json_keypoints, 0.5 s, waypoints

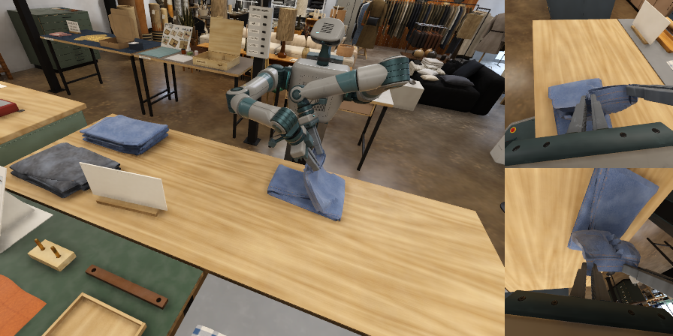R 648 86 1057, -31 55 -77, -95 -16 27, 11. L 525 91 1055, 29 55 -79, 96 -19 22, 11. Base. Camera 1471 45 1617, -77 -20 -61, -31 95 8
{"right": {"points": [684.6, 19.0, 1149.9, 662.4, 88.0, 1053.1, 633.1, 83.2, 1061.2]}, "left": {"points": [490.1, 25.1, 1148.9, 539.6, 87.7, 1058.0, 510.2, 93.7, 1051.3]}, "base": [0.0, 0.0, 0.000]}

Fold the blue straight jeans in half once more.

{"right": {"points": [686.5, 64.3, 1149.9, 663.2, 133.2, 1053.4, 636.6, 128.8, 1060.8]}, "left": {"points": [492.4, 70.7, 1149.1, 540.3, 133.6, 1057.8, 513.6, 139.0, 1051.8]}, "base": [-1.1, -38.6, 0.000]}
